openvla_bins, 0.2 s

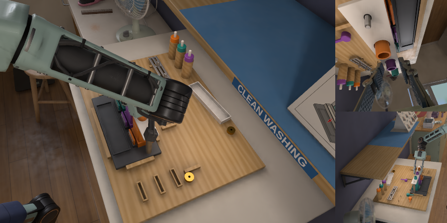R -94 -42 692, -35 -8 93, -91 28 -31, 41. Base. Camera 671, 8 -62 -78

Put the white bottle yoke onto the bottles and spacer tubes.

128 128 128 128 128 128 103 128 128 128
